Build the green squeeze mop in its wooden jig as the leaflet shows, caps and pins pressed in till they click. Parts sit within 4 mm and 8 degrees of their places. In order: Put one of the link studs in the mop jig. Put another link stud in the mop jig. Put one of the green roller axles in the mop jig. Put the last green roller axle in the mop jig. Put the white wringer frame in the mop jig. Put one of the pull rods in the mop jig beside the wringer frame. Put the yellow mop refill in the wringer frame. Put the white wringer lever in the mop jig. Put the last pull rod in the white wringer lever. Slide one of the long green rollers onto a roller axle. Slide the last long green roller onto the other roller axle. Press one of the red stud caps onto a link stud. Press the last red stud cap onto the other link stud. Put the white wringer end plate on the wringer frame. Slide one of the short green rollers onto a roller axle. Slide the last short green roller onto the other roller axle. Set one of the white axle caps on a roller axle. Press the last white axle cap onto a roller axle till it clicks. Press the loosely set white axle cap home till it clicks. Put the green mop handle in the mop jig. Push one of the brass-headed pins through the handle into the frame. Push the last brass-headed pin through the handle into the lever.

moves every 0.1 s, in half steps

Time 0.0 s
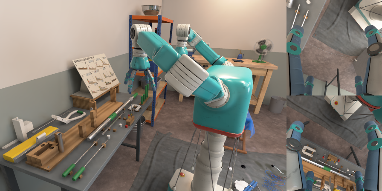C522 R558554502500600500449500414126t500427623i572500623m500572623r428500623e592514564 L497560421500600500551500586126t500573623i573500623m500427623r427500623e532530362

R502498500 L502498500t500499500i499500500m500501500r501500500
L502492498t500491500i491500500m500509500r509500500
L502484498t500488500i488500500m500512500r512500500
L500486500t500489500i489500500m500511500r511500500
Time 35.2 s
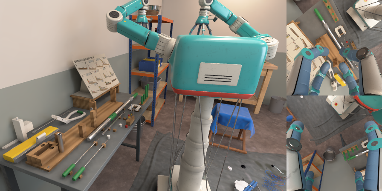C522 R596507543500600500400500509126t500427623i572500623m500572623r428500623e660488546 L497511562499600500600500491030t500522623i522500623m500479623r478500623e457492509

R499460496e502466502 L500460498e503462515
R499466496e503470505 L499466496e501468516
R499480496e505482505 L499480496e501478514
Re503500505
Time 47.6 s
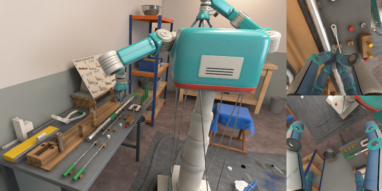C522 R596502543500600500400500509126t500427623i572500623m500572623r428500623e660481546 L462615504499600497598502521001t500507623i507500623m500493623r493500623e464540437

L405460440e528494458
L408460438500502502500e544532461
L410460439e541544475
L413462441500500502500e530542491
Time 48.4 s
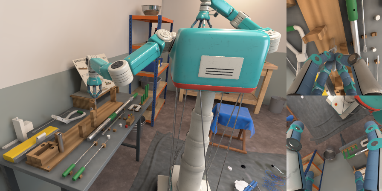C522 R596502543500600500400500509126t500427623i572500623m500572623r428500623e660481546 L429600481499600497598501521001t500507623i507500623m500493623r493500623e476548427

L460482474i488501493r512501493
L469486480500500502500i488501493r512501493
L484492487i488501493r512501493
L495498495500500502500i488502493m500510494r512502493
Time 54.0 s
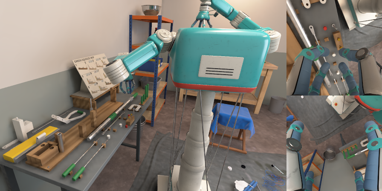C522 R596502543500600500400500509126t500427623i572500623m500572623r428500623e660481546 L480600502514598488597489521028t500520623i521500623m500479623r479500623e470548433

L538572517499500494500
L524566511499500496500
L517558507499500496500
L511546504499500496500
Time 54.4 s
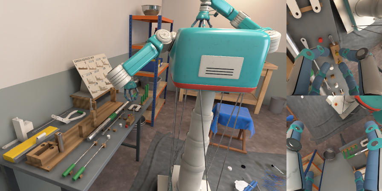C522 R596502543500600500400500509126t500427623i572500623m500572623r428500623e660481546 L486614504518597486597485521028t500520623i521500623m500479623r479500623e472556438

L508534501
L504516501
L500504498
hold
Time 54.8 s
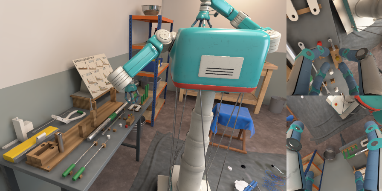C522 R596502543500600500400500509126t500427623i572500623m500572623r428500623e660481546 L487618504518597486597485521028t500520623i521500623m500479623r479500623e473559439

hold
L499520494
L501544492500500502500
L504554491
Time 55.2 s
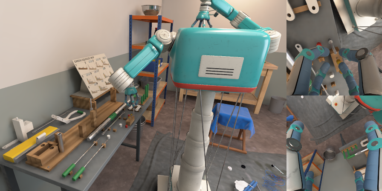C522 R596502543500600500400500509126t500427623i572500623m500572623r428500623e660481546 L487624503518597485597486521028t500520623i521500623m500479623r479500623e475560439

L506554491
L505544493
L505532495
L503516496
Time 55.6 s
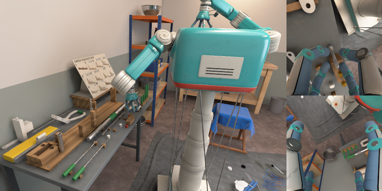C522 R596502543500600500400500509126t500427623i572500623m500572623r428500623e660481546 L489634502518597485597486521028t500520623i521500623m500479623r479500623e478563439

hold
hold
Lt500496500i495500500m500504500r504500500
Lt500495500i494500500m500505500
Lm500505500r505500500
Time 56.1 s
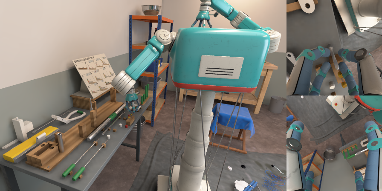C522 R596502543500600500400500509126t500427623i572500623m500572623r428500623e660481546 L489634502517597485597486521023t500518623i518500624m500481623r481500623e478563439

Lt500495500i494500500m500505500r505500500
Lt500495500i494500500m500505500r505500500
Li494500500m500505500r505500500
Lt500495500i494500499m500506500r505500500
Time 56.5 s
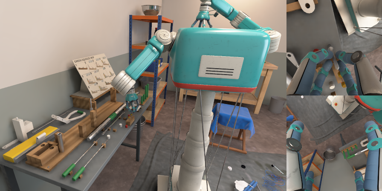C522 R596502543500600500400500509126t500427623i572500623m500572623r428500623e660481546 L489634502517597485597486521012t500512623i512500624m500487623r487500623e478563439

Lt500495500i493500499m500506500r505500500
Lt500495500i494500500m500506500r505500500
Lt500495500i495500500m500506500r505500500
Lt500499499i497500498m500503498r503500498
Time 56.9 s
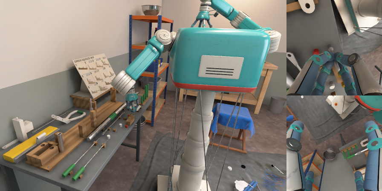C522 R596502543500600500400500509126t500427623i572500623m500572623r428500623e660481546 L489633502517597486597486521003t500508624i507500624m500491625r490500624e478563439

Lt500495497i492500495m500508495r508500495
Lt500492494i488500491m500513491r513500491
Li488500492r512500493
Li489500493m500511493
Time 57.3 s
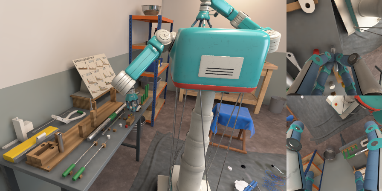C522 R596502543500600500400500509126t500427623i572500623m500572623r428500623e660481546 L489634502517597485597486521001t500507623i505500622m500493623r491500623e478563439

Lt500493496i490500494m500511494
hold
hold
L501476496
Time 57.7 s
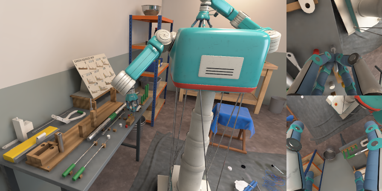C522 R596502543500600500400500509126t500427623i572500623m500572623r428500623e660481546 L489634502517597485597486521001t500507622i506500622m500493623r491500623e478563439

L499450494
L490428486
L482414478502500502500
L472402464
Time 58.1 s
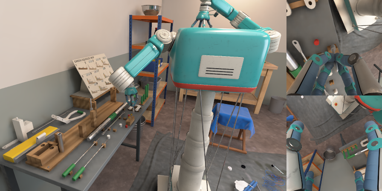C522 R596502543500600500400500509126t500427623i572500623m500572623r428500623e660481546 L487619500517598486597487521001t500507622i506500622m500493623r491500623e475557434

L462400450502500502500
L449412436502502502500
L434430427503502505500e524446445
L424454417e550480448
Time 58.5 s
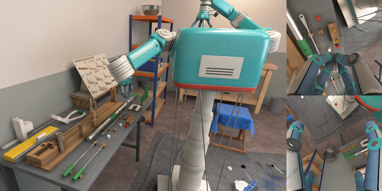C522 R596502543500600500400500509126t500427623i572500623m500572623r428500623e660481546 L476600488514598488597489520001t500507622i506500622m500493623r491500623e478542421

L419472408501500504500e561504458
L418488406501500504500e556518472
L416496405501500504500e540508481
L415500407501500504500e525502488
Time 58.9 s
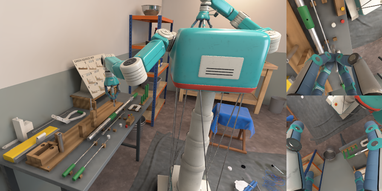C522 R596502543500600500400500509126t500427623i572500623m500572623r428500623e660481546 L458597468512599489597490521001t500507622i506500622m500493623r491500623e492542412

L415500407501502504500e513502494
L416500405501502504500e502504500
L416498405501500504500e496518509
L415498407501500504500e487522516
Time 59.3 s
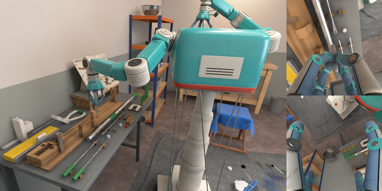C522 R596502543500600500400500509126t500427623i572500623m500572623r428500623e660481546 L440597447510599491598492521001t500507622i506500622m500493623r491500623e495544412

L417500408501500504500e476518520
L417500408
L419500410499502504500m499511493r512501493e458494521
L422498415499502506500m499511493r512501493e455498526
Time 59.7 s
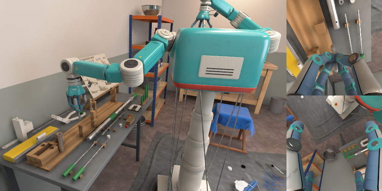C522 R596502543500600500400500509126t500427623i572500623m500572623r428500623e660481546 L423597427508599492598493520001t500507622i506500622m500493623r491500623e488544415

L432500427501500504500i490501495m499511494
L443500437i490501495m499511494r512501494
L451500446500500502500i490501494m499511494r512501493
L461500458500500502500i490501494m499511493r512501493
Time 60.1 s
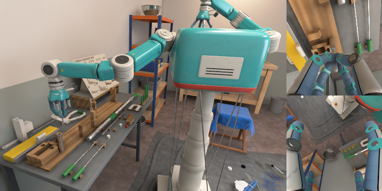C522 R596502543500600500400500509126t500427623i572500623m500572623r428500623e660481546 L410597413507600494598495520001t500507622i506500623m500493623r491500623e478541421

L471500468500500502500i490501494m498511493r512501493
L483500481i490501494m498511493r512501493
Li490501494m498511494r512501493
Li490501494m498511494r512501493
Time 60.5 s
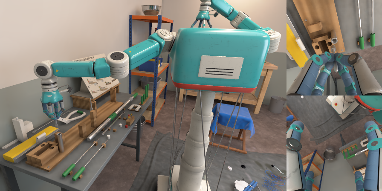C522 R596502543500600500400500509126t500427623i572500623m500572623r428500623e660481546 L407597409506600494598495520001t500507622i506500623m500493623r491500623e474539424

Li490501494m498511494r512501493
Li490501494m498511494r512501493
Li490501494m498511494r512501493
L497500495i490501494m498511494r512501493
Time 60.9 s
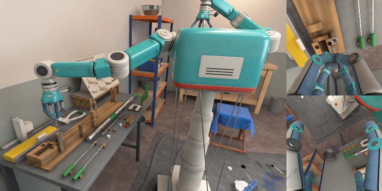C522 R596502543500600500400500509126t500427623i572500623m500572623r428500623e660481546 L407597409506600493598495520001t500507622i506500623m500493623r491500623e474539424

L495500495i490501494m498511494r512501493
Li490501494m498511494r512501493
L496500497i490501494m498511494r512501493
Li490501494m498511494r512501493
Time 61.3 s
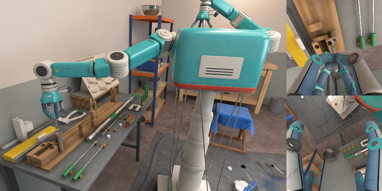C522 R596502543500600500400500509126t500427623i572500623m500572623r428500623e660481546 L406597409506600493598495520001t500507622i506500623m500493623r491500623e473539424

Li490501494m498511494r512501493
L498502498i490501494m498511494r512501493
L498506498i490501494m498511494r512501493
L501510496i490501494m498511494r512501493
